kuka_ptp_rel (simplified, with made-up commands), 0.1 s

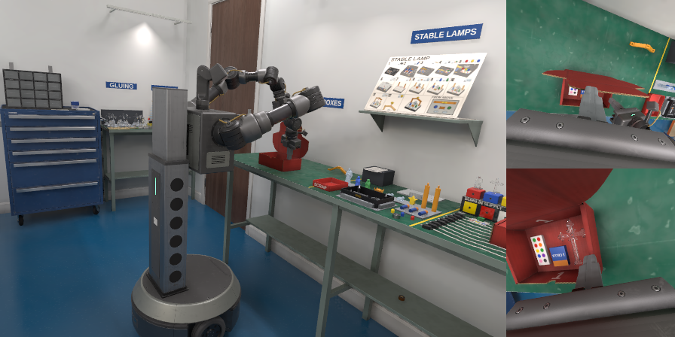R joints 119 21 -112 106 -58 12 -5, 546 -98 81, 20 22 -95, 6 -98 -21, 0. L joints 134 2 -121 63 -67 46 -24, 628 65 272, 21 -19 -96, -1 -98 19, 0. Torso joints 551. Base. Camera -676 -1403 418, 58 78 -23, 81 -58 7

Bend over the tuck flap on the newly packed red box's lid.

L: PTP_REL {A1 0.10, A2 1.19, A3 1.44, A4 2.58, A5 -0.17, A6 -1.53, A7 1.36}
L: GRIP(0.8)
